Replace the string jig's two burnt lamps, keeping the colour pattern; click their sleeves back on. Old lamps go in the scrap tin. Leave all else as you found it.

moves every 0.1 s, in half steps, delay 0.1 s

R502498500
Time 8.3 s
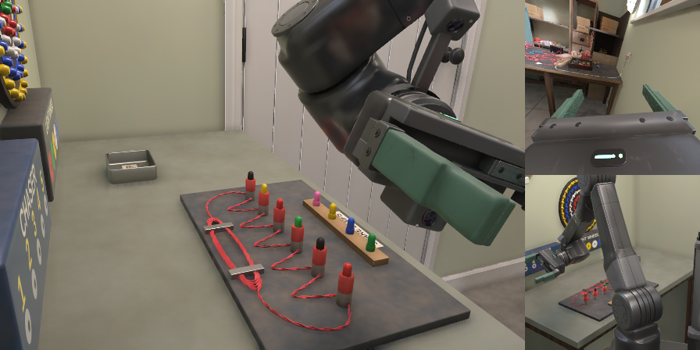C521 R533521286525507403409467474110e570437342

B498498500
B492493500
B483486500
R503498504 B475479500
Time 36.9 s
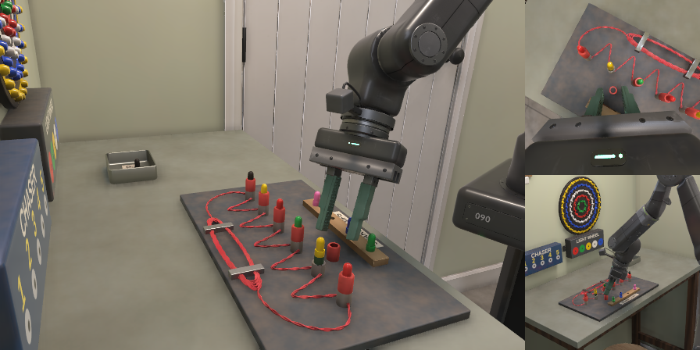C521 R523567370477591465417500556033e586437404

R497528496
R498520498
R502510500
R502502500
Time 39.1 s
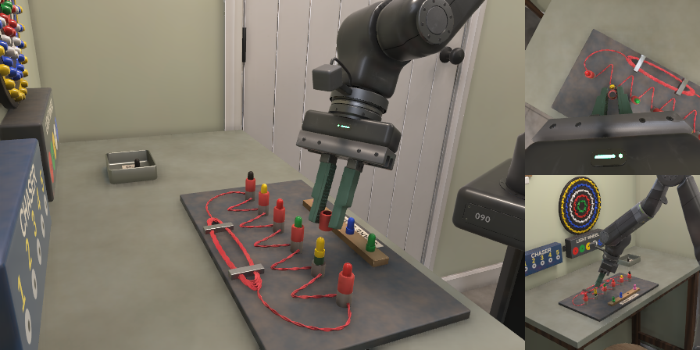C521 R516558360476591465417500556016e589436402

R498498498
hold
hold
R502510500
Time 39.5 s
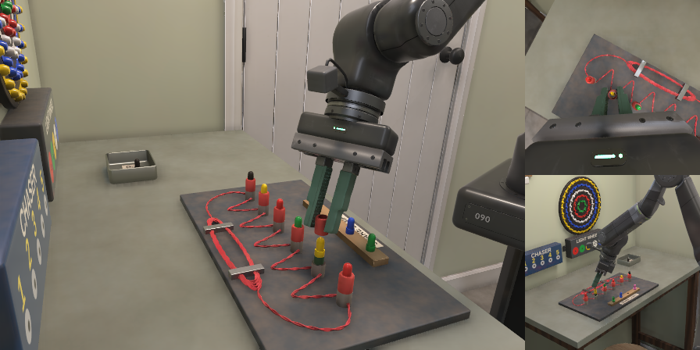C521 R516558359476590465417500556016e589436402

R502520500
R502526500
R502528502
R502526502
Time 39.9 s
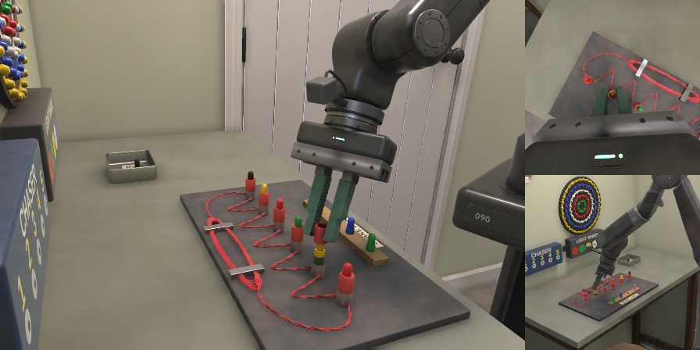C521 R516562359476591465417500556016e586438400

R502522502
R502514502
R502504500
hold
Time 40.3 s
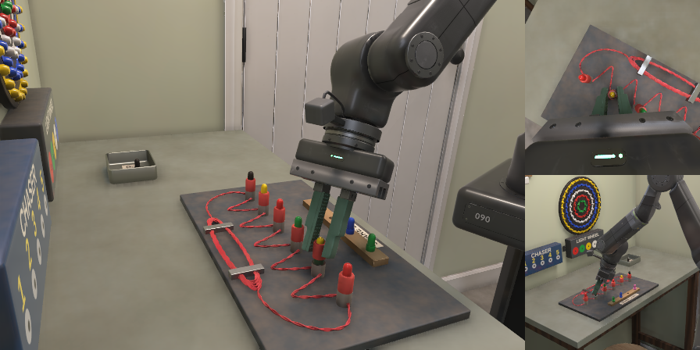C521 R515567359476591465417500556016e584440399

hold
R502504500
R502512500
R500516500500500498500
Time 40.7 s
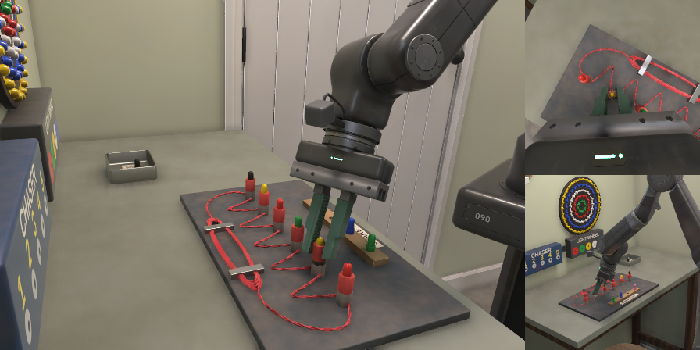C521 R516568359476590465417500556016e583440398

R500516500
R498522498502500498500
R498528498
R499528496
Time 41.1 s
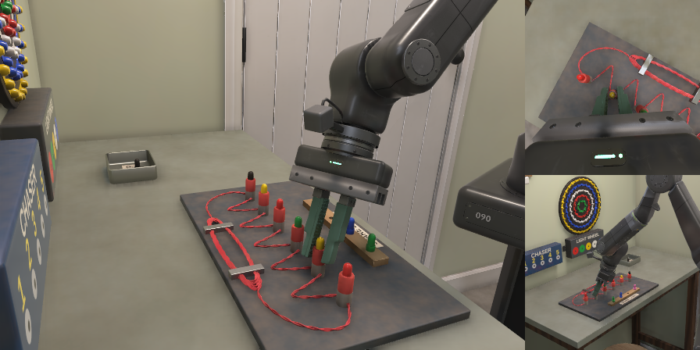C521 R516568359476591465417500556016e582441398

R498526498
R500516498
R500504500500500500500
R502498500
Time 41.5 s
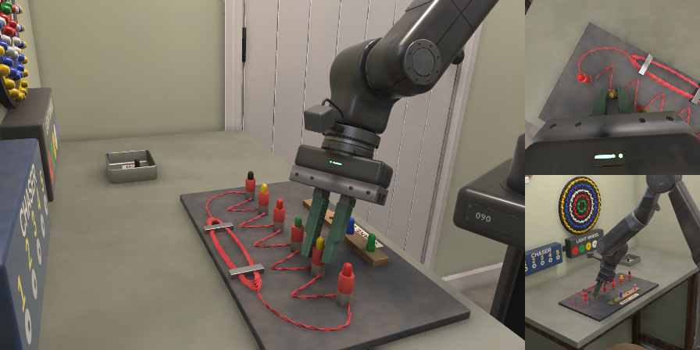C521 R516568359476591465417500556016e583441398

R502494502
hold
hold
R502496500
R502498500500500500516
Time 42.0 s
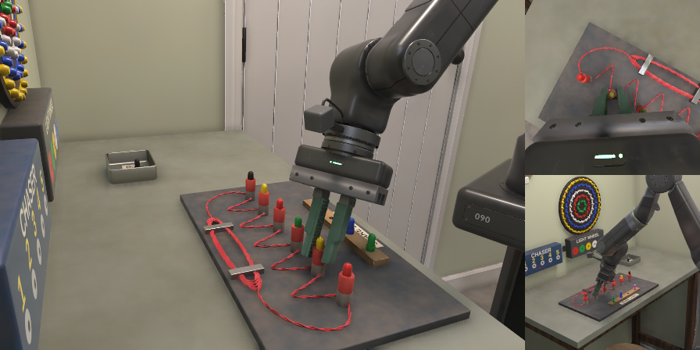C521 R516568359476591465417500556016e583441398

hold
hold
hold
hold
hold
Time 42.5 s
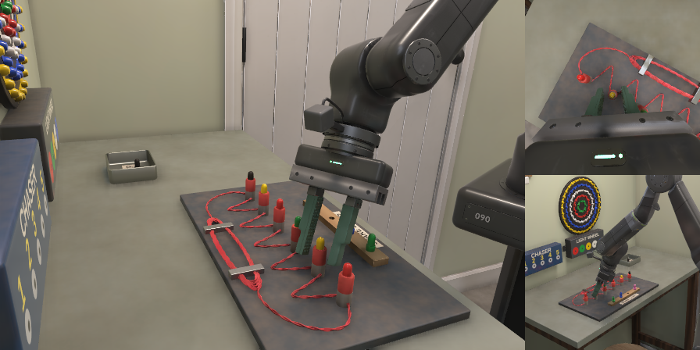C521 R516568359476591465417500556032e583440398

R502498502
R503488504
R507474511
R511450522
R514434534498502500500
R500442561498510500500
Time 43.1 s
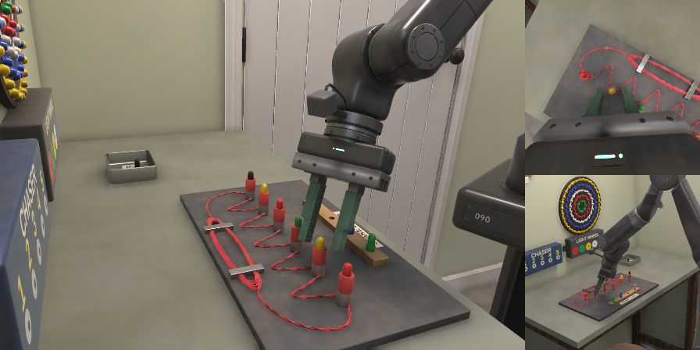C521 R517561362476591465417500556032e589435404

R484464589500518500500
R474480603502522500500
R472486605500522500500
R471488607500522500500
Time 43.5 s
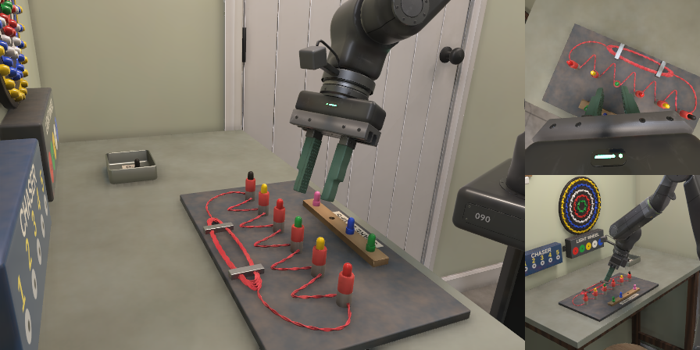C521 R513553381472590468425500566032e591431414

R471488607500522500500
R472486605502522500500
R472488605502522500500
R475490597502522500500
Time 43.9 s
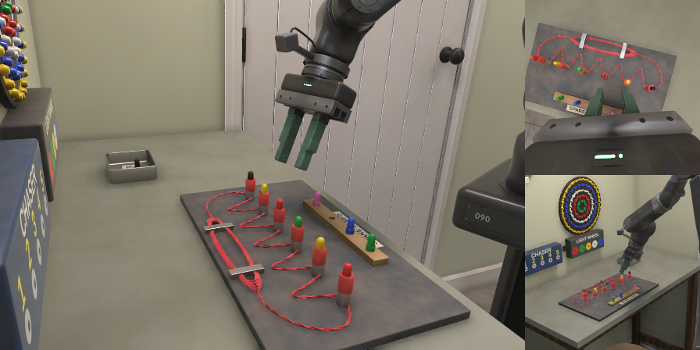C521 R507551404467590473437500577032e591430423

R476490586500520500500
R484492562500514502500
R491494539502508502500
R498496516
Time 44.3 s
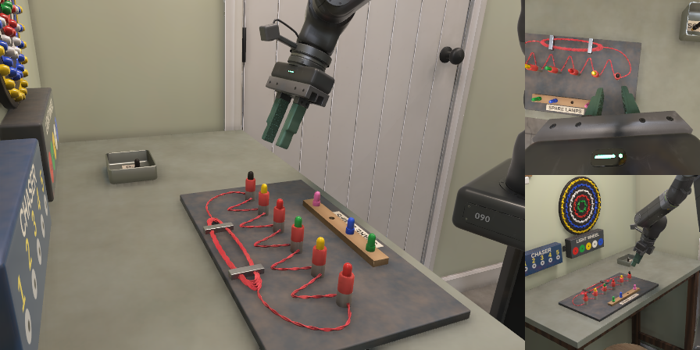C521 R502549420464590477447501585032e590430428

hold
hold
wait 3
R502500498
hold
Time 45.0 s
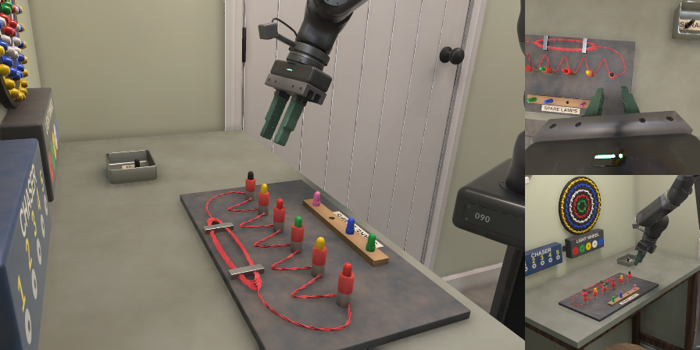C521 R502549421463590478447500585032e590430428

hold
hold
R497508496
R487522490
R474542482
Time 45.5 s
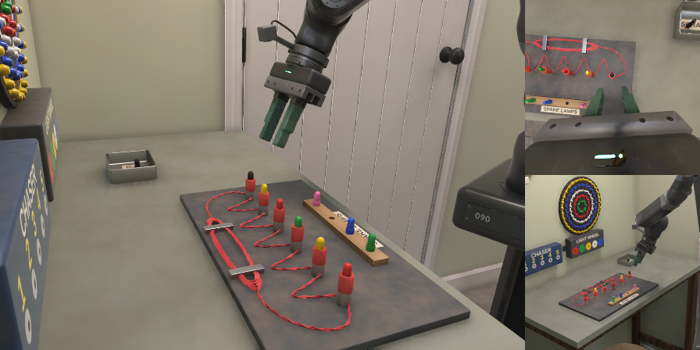C521 R501551420463590478447500585032e587432427

R467556477
R469562478
R476558483500500500500
R485544488
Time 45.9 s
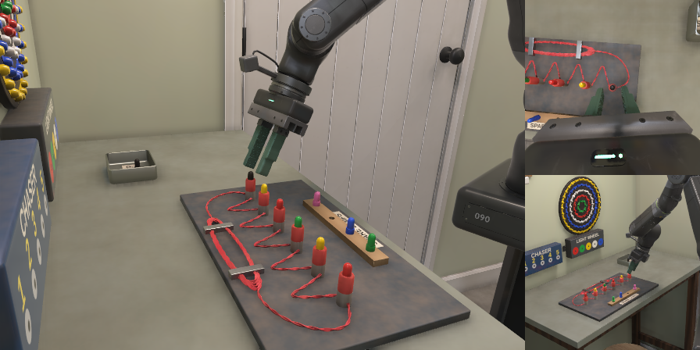C521 R494564416464591478447500585032e575439424

R493528493
R498512498
hold
hold
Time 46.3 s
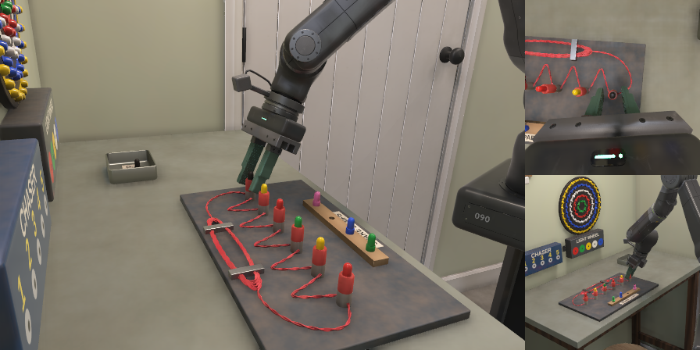C521 R492568415464590478447500585032e571442423

R504496501500500500468
hold
hold
R502498498
hold
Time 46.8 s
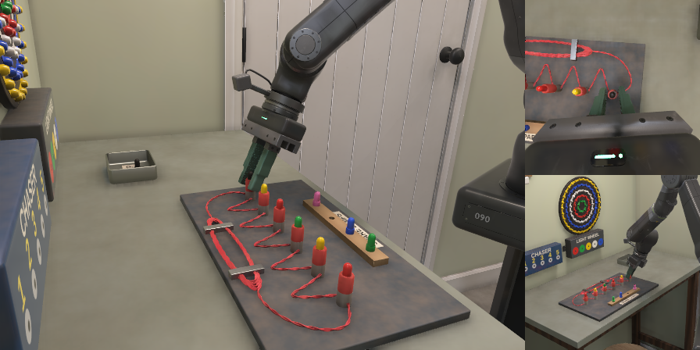C521 R493568415464591478447500585016e571442423

hold
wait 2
R502488498
R502478500
R502462500
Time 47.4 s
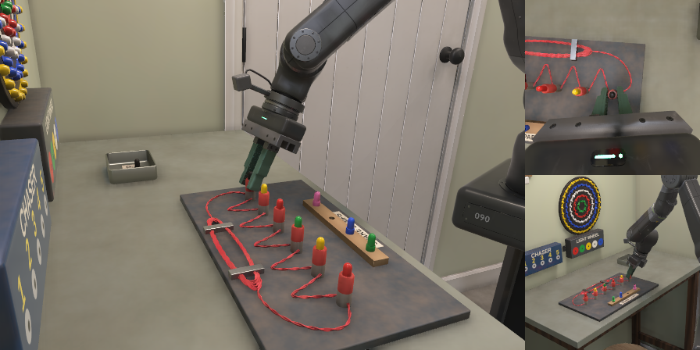C521 R492568415464591478447500585016e572441423

R504454501
R502462500
R500466498
R502478498
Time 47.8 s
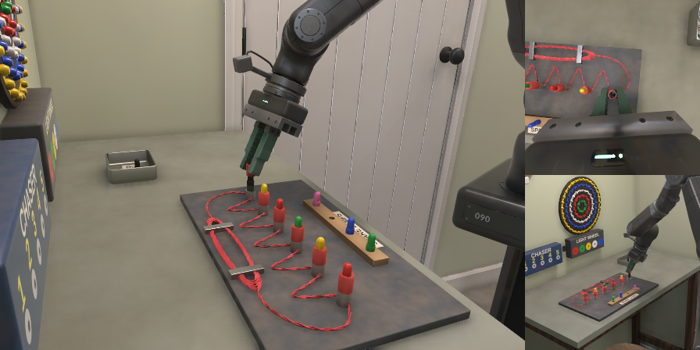C521 R493559415464590478447500585016e577437424

R502490500
R502498500
hold
R504498501
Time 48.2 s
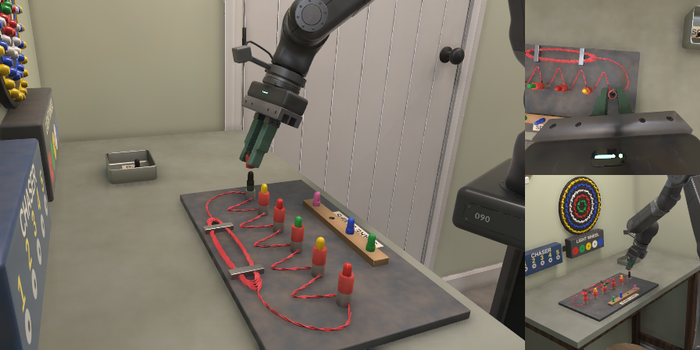C521 R492558415464590478447500585016e578437424

R511498506
R521500511
R538506521
R549516529
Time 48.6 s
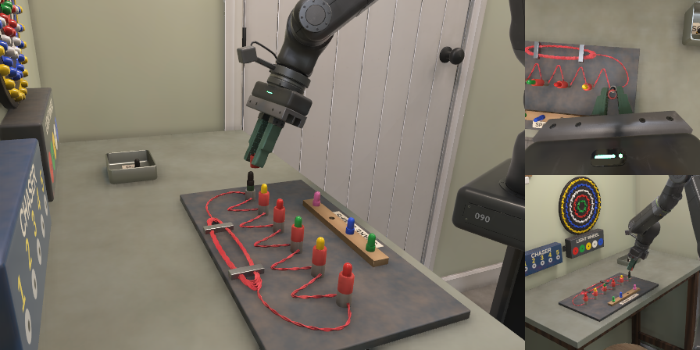C521 R497558417464590478447500585016e580436425

R539536523
R524554513
R511554506
R506542503
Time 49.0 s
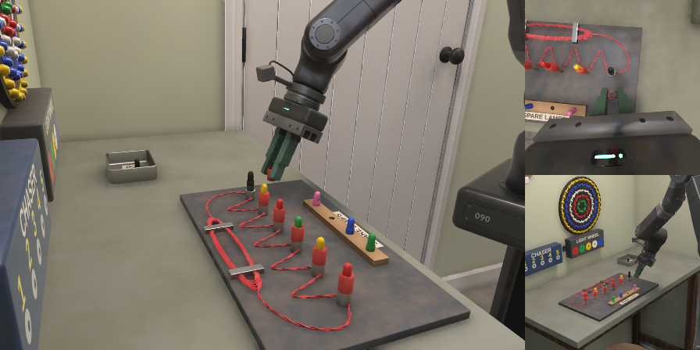C521 R502568421464590478447500585016e576438426

R502528500
R502518498500500500514
R502508498
hold
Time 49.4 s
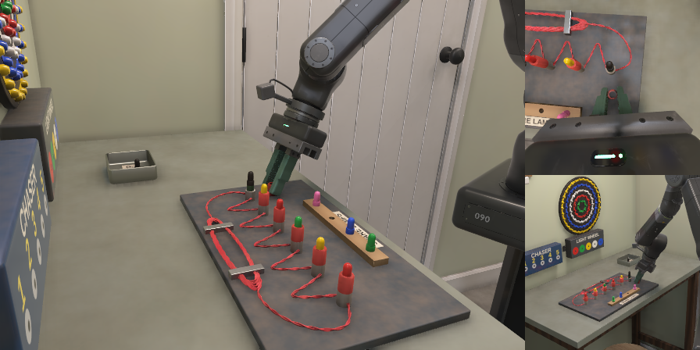C521 R502573421464591478447500585016e573440426

hold
hold
hold
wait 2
R502498500
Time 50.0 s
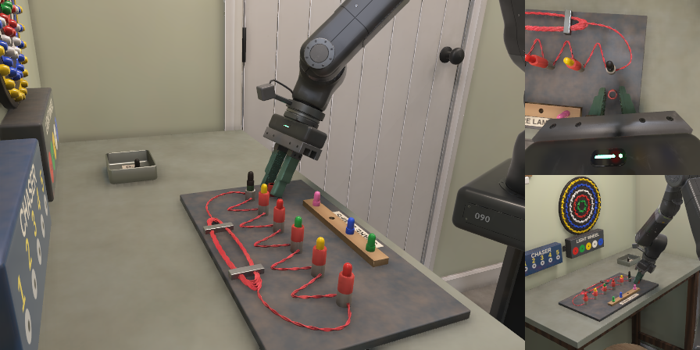C521 R502573421464591477447500585030e573440426

hold
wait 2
R495490495
R483480488
R470470480
